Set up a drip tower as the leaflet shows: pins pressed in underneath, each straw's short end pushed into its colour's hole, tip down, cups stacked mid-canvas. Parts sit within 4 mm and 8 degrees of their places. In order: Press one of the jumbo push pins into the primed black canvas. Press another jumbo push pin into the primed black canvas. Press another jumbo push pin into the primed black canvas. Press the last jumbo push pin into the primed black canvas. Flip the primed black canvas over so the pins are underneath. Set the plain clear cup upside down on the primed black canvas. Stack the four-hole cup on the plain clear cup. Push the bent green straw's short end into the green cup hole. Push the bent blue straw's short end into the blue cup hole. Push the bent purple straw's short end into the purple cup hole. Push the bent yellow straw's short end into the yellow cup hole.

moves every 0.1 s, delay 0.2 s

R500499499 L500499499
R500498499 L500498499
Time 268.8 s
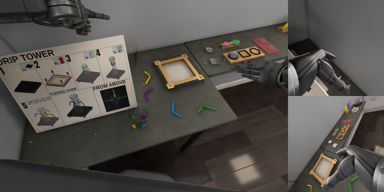C557 R574582331431547555572542555081t513490603i518589604m503590605r489590602l476588586e622580233 L459565369554552566584459464081t513510603i518411604m503411605r489410602l476412586e394524290 E507556

R500495499e500496501 L500495499e500496501
R499490499e500491501 L499490499e500490501
R499484499e500485500 L499484499e500484501
R499479498e500480500 L499479499e500479501
R500474498e500476501 L500474499e501476500
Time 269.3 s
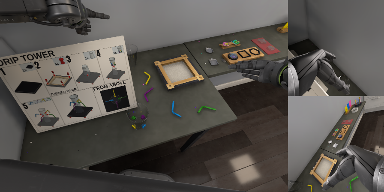C557 R574581332431547555572542555081t513490603i518589604m503590605r489590602l476588586e622580234 L459565369554552566584459464081t513510603i518411604m503411605r489410602l476412586e394524290 E507556

R500470499e501474503 L500470499e501474500
R500470499e501474503 L500470499e500474500
R500472499e500475502 L499472499e500475500
R500474499e500476501 L499474499e500475500
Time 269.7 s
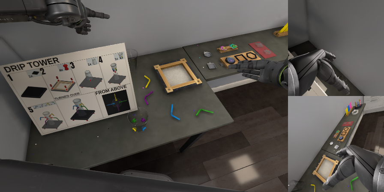C557 R574580331431547555572542555081t513490603i518589604m503590605r489590602l476588586e623580234 L459564369554552566584459464081t513510603i518411604m503411605r489410602l476412586e394523290 E507556

R500476499e499477500 L499476498e500476501
R500474499e500475501 L500474498e501475501
R499475499e500475501 L500475499e501475501
R499475499e500476501 L500476499e501476501
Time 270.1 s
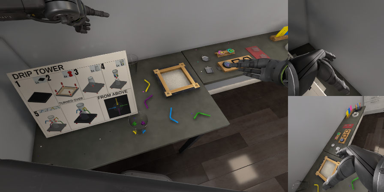C557 R574580331431547555572542555081t513490603i518589604m503590605r489590602l476588586e623579234 L459563369554552566584459464081t513510603i518411604m503411605r489410602l476412586e394523290 E507556

R500475499e500476501 L499475499e500476501
R500475499e499476500 L499475499e500476501
R500474498e500475500 L499474499e500474501
R499475498e499475500 L499475499e501474501
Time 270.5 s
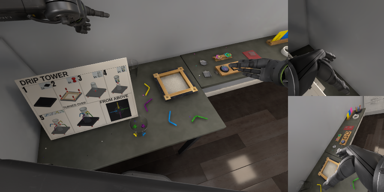C557 R574580332431547555572542555081t513490603i518589604m503590605r489590602l476588586e623579234 L459563369554552566584459464081t513510603i518411604m503411605r489410602l476412586e394523290 E507556

R500472499e500474501 L500472499e501473500
R500473499e500475501 L500473499e501474501
R500473499e500475501 L500473499e501475501
R499474499e500475501 L499474498e500475501
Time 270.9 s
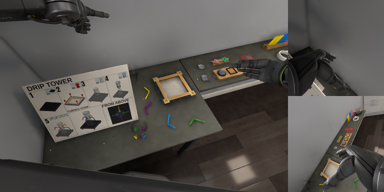C557 R574580331431547555572542555081t513490603i518589604m503590605r489590602l476588586e623579234 L458563369554552566584459464081t513510603i518411604m503411605r489410602l476412586e394523290 E507556

R499475499e500475500 L499474498e500474501
R499474498e500474500 L499474498e501473501
R500474498e500475500 L500474499e501474501
R500474498e500476501 L500474499e501475501
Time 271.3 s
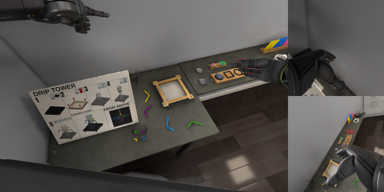C557 R574580332431547555572542555081t513490603i518589604m503590605r489590602l476588586e623579234 L458563369554552566584459464081t513510603i518411604m503411605r489410602l476412586e394523290 E507556

R500475499e500477501 L500475499e501476501
R500475499e500476501 L499475499e501476501
R500476499e499476501 L499476499e501476501
R500478499e499477499 L499479499e501476501
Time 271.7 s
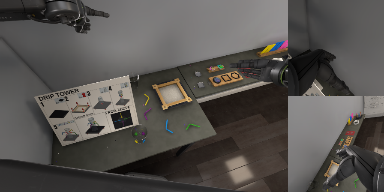C557 R574580331431547555572542555081t513490603i518589604m503590605r489590602l476588586e623579234 L459563369554552566584459464081t513510603i518411604m503411605r489410602l476412586e394523290 E507556

R499483498e499481499 L500483498e501479502
R499489498e499487499 L500489498e501486502
L500494499
R500497499
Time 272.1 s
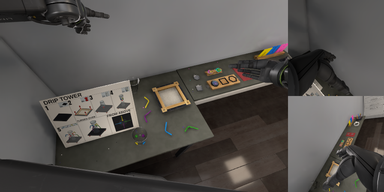C557 R574581331431547555572542555081t513490603i518589604m503590605r489590602l476588586e623580233 L458564369554552566584459464081t513510603i518411604m503411605r489410602l476412586e394523290 E507556

hold
hold
hold
R497503498 L511491489500500502500
